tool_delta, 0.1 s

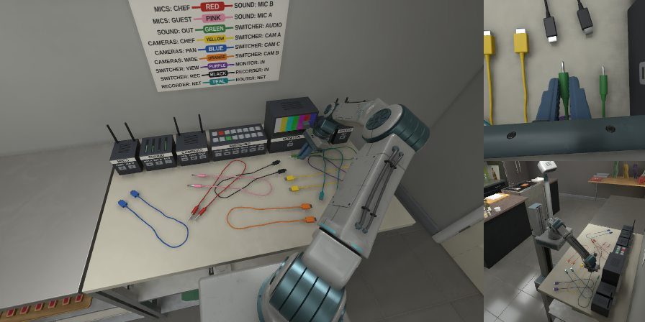R 264 671 644, -41 91 -11, -23 1 97, 11. Base. Camera 738, 0 74 67, 100 0 0

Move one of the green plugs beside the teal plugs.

R497479488505500489490 B500500500
